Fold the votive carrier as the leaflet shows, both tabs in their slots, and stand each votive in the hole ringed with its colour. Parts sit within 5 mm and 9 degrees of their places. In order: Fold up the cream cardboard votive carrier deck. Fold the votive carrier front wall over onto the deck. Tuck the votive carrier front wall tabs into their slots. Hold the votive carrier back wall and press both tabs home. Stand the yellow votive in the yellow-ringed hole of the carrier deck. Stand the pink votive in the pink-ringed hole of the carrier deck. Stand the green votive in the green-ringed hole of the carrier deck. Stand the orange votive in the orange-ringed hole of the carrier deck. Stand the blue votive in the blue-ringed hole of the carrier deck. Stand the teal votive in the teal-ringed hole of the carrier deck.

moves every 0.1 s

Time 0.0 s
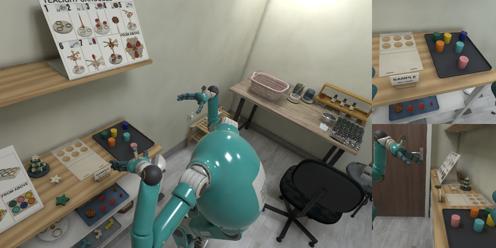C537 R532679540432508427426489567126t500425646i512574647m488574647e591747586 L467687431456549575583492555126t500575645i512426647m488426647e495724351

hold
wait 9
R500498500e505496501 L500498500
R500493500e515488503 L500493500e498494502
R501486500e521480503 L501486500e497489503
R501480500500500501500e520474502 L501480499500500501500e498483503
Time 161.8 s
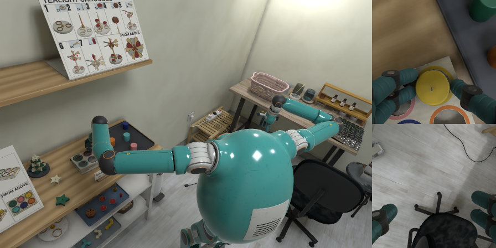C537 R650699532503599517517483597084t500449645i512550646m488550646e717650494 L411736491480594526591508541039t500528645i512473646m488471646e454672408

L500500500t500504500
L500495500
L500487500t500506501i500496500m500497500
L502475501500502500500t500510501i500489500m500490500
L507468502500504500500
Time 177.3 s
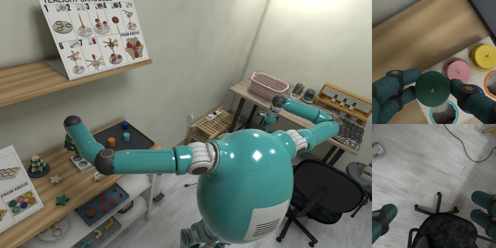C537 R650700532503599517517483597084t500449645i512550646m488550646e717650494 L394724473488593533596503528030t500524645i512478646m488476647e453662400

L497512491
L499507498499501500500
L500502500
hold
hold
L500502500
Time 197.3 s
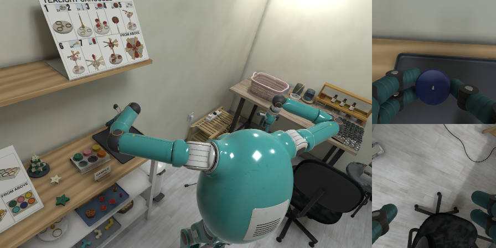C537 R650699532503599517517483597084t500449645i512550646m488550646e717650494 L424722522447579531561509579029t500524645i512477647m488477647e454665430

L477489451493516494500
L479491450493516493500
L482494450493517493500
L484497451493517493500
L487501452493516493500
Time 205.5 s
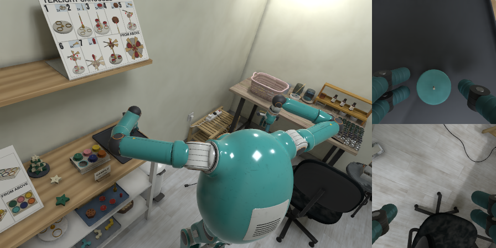C537 R650699532503599517517483597084t500449645i512550646m488550646e717650494 L446737524479593529580499560054t500536645i512465646m488465646e456672433

hold
Lt500496500i500504500m500504500
Lt500488500i500512500m500512500
hold
Lt500489500i500511500m500511500
Lt500497500i500502500m500502500
Lt500494498i500504499m500504499
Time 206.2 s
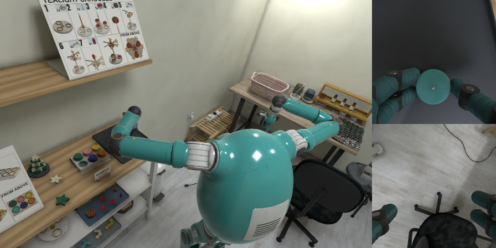C537 R650699532503599517517483597084t500449645i512550646m488550646e717650494 L446737524479593529580499560032t500525646i512476647m488476647e456672433

Lt500490496i500506498m500506498
Li500507498m500507498
Lt500490497i500509498m500509498
hold
hold
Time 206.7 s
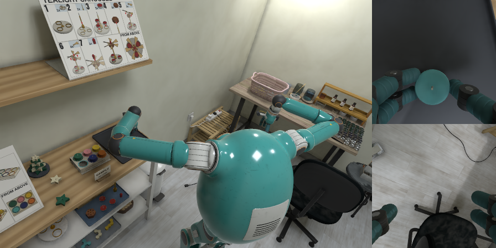C537 R650699532503599517517483597084t500449645i512550646m488550646e717650494 L446737524479593529580499560030t500524645i512477646m488476646e456672433

L500494500i500508498
L500487499
L497476496502503500500
L493469489503506500500
L486470477506509499500
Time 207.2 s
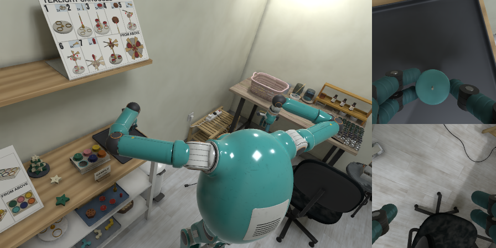C537 R650699532503599517517483597084t500449645i512550646m488550646e717650494 L445727522480593532583498556030t500524645i512477646m488476646e454666429

L479475467508512498500
L474480461508512498500
L472484460507509498500
L471488461505506499500
L469491461503505501500
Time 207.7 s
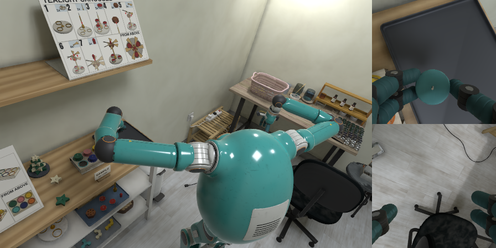C537 R650699532503599517517483597084t500449645i512550646m488550646e717650494 L432716501489587547591490540030t500524645i512477646m488476646e453649403

L468495461500503501500
L468498461498501501500
L467501462496501502500
L468504462494501502500
L469507462492502502500
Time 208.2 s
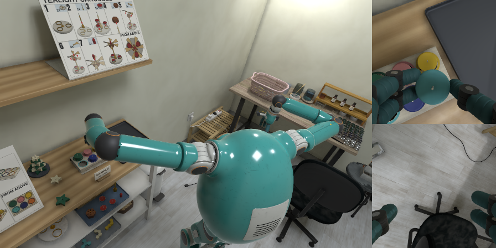C537 R650700532503599517517483597084t500449645i512550646m488550646e717650494 L414715479488589544593495537030t500524645i512477646m488476646e457636394

L471510462491503502500
L475516466492505502500
L482520473493507501500
L490519484495505500500
L496514493498503500500
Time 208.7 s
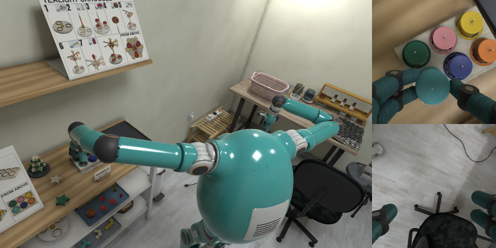C537 R650699532503599517517483597084t500449645i512550646m488550646e717650494 L403724463489594532596501529030t500524645i512477646m488476646e456639394

L499507498
hold
hold
hold
L500502501
L499504501
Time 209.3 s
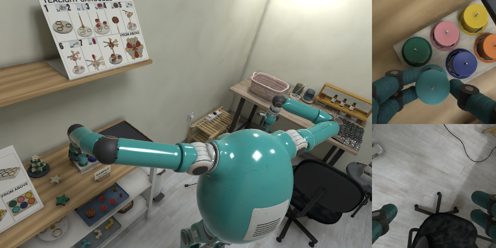C537 R650699532503599517517483597084t500449645i512550646m488550646e717650494 L403726463489594532596501527030t500524645i512477646m488476646e455641394

L499506501
L500506500501500501500
L500506500
L500505500
L500505501
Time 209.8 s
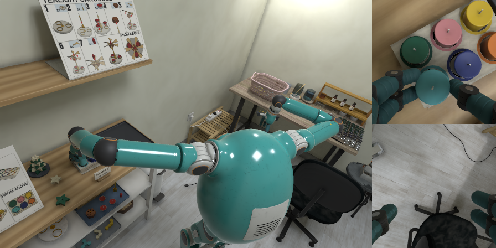C537 R650699532503599517517483597084t500449645i512550646m488550646e717650494 L403729463489594533596502527030t500524645i512477646m488476646e455643394

L500505500
L500505500
L500505500e498502503
L500506500e499501503
L500505500
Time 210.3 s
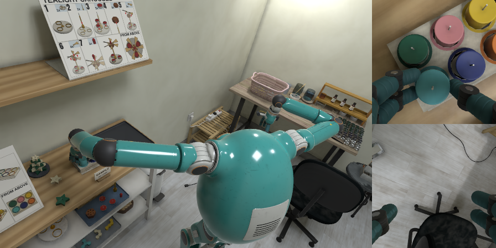C537 R650699532503599517517483597084t500449645i512550646m488550646e717650494 L403732463489594533596502527030t500524645i512477646m488476646e455644395

L500506500
L500505500
L500506500
L500506500
L500505500
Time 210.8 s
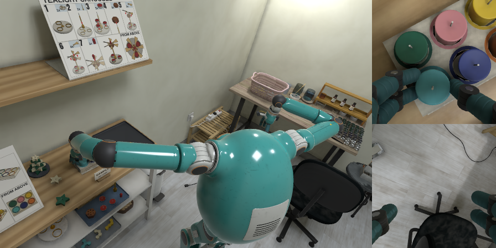C537 R650699532503599517517483597084t500449645i512550646m488550646e717650494 L403735463489594533596502527030t500524645i512477646m488476646e454647395

hold
L501502500
hold
L500500500
hold
hold
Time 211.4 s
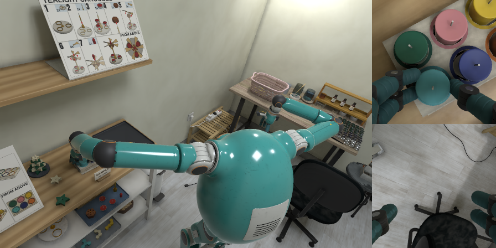C537 R650700532503599517517483597084t500449645i512550646m488550646e717650494 L403736463489594533596502527030t500524645i512477646m488477646e454647395

hold
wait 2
Lt500493498i500506498m500506498
Lt500498500i500502500m500502500
Lt500501500i500499500m500499500
Lt500502500i500497500m500497500
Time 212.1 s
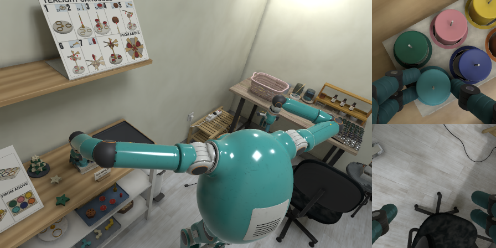C537 R650699532503599517517483597084t500449645i512550646m488550646e717650494 L403736463489594533596502527032t500526645i512476647m488476646e454647395

Lt500503500i500496500m500496500
Lt500503500i500496500m500495500
hold
Li500498500
Lm500497501
hold
L500499500
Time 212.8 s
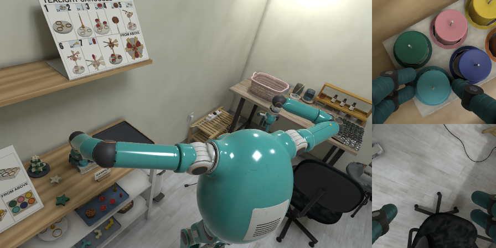C537 R650699532503599517517483597084t500449645i512550646m488550646e717650494 L403735463489594533596502527040t500529645i512472647m488471647e454647395

L500495500m500498500
L500488500t500505500i500495500m500496500
L500478500t500513500i500487500m500488500
L500470500t500521500i500479500m500481500
L502467501504499500500t500525500i500474500m500475500
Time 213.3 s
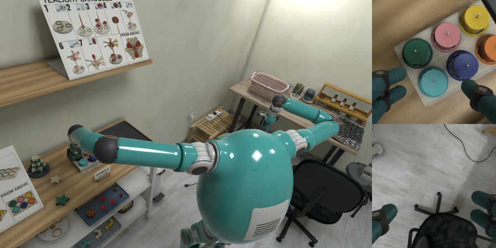C537 R650699532503599517517483597084t500449645i512550646m488550646e717650494 L403724463488593534596502528070t500544646i512457647m488457647e456640394

L506468503508499501500t500520500i500478500m500479500
L509472504512499502500t500514499
L510477506515499503500
L510481506516498503500t500503500
L509483506515498503500
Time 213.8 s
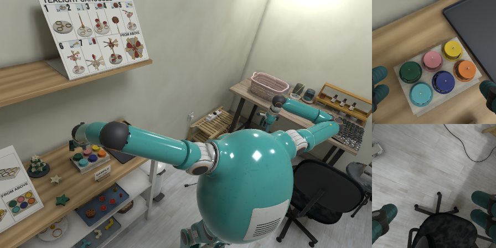C537 R650700532503599517517483597084t500449645i512550646m488550646e717650494 L407711466482581555595501531104t500561645i512440647m488440647e462623392

L507486504512498502500
L505491503509499501500
L503496502505499501500
hold
hold
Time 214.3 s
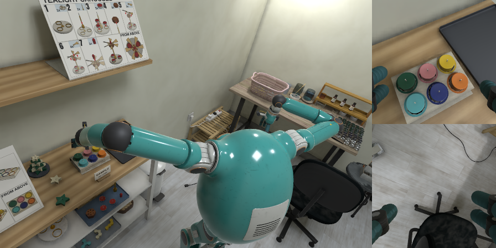C537 R650699532503599517517483597084t500449645i512550646m488550646e717650494 L409707467478574563594500533105t500562646i512440647m488440647e465620388

hold
hold
hold
hold
hold
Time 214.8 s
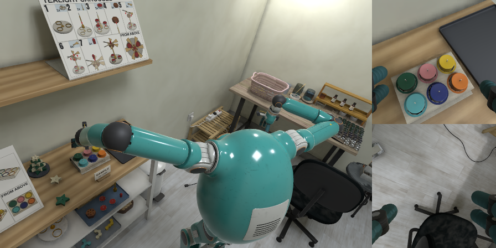C537 R650699532503599517517483597084t500449645i512550646m488550646e717650494 L409707467478574563594500533105t500562646i512440647m488440647e464620388

hold
hold
hold
hold
hold
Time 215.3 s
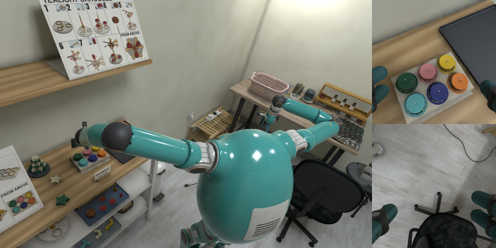C537 R650699532503599517517483597084t500449645i512550646m488550646e717650494 L409707467478574563594500533105t500562646i512440647m488440647e464620388

done
